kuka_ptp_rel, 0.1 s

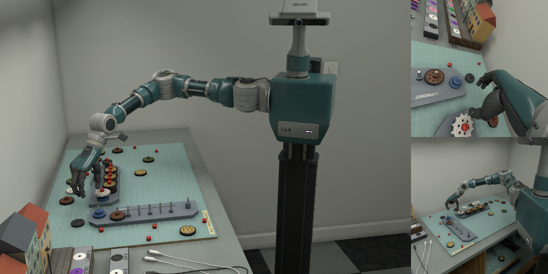R joints 79 101 -94 88 97 -38 -7, 419 -603 90, 2 0 -100, 99 -16 1, 57, tips 15 11 125, 24 83 126, 6 83 125, -9 40 66, -21 39 59. Torso joints 678. Base. Camera 1489 213 702, -89 -34 -32, -35 94 -1

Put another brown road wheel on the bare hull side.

PTP_REL {A1 0.32, A2 -0.91, A3 -1.25, A4 -5.06, A5 5.49, A6 -0.39, A7 -6.74}
